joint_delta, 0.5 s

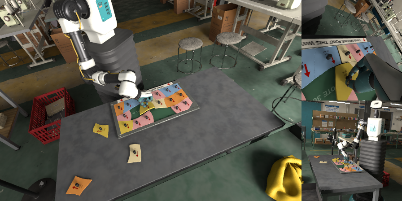R joints 4 12 103 46 -95 -79, 384 -201 40, 10 -5 -99, 8 100 -5, 1, tips 16 36 125, 16 59 126, 6 44 66, -10 42 58, -22 41 53. Torso joints 445. Base. Camera 808 -686 737, -43 55 -72, 86 50 -13

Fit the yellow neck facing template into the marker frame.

R527511444547484510499t501508498i501493498m500500500r500500500l500500500
